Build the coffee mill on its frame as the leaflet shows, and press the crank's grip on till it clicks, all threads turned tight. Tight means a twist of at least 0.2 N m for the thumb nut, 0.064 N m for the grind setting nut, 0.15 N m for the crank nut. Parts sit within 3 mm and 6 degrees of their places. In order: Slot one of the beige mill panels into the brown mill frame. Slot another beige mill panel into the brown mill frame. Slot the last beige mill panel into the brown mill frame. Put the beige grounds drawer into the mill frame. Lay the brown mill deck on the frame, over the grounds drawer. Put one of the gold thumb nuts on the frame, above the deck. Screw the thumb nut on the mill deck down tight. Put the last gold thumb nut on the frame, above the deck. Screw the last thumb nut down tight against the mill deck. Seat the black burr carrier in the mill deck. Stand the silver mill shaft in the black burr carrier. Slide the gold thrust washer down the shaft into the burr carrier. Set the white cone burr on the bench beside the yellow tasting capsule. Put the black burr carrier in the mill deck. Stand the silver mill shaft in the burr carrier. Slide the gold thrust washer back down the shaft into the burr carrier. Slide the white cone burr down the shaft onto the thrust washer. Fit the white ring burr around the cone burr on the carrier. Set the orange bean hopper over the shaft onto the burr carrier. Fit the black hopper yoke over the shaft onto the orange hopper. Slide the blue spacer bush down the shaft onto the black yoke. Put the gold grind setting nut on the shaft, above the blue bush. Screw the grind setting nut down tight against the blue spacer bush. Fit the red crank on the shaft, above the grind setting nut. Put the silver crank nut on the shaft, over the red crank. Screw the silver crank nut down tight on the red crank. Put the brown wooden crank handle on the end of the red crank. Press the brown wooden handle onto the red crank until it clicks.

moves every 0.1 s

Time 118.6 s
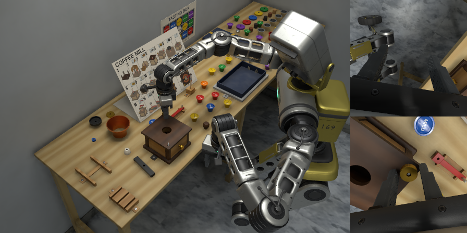C545 R486760515500600500473500596034e544699558 L532744430500600500410500543063e556709365

R500501500500441500500
R500500500500441500500
R500499500499441500500
R500500500499441500500
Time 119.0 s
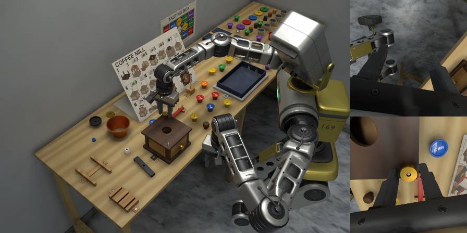C545 R486760515500600500408500539034e544701558 L532744430500600500410500543063e556709365

R500501500500440500500
R500500500500440500500e500498499
R500500500500441500500
R500499500500441500500
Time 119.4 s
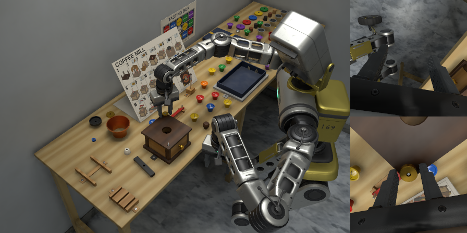C545 R486760515500600500412500453034e544701558 L532744430500600500410500543063e556709365

R500500500500440500500
R500500500500440500500
R500500500500441500500
R500500500500441500500
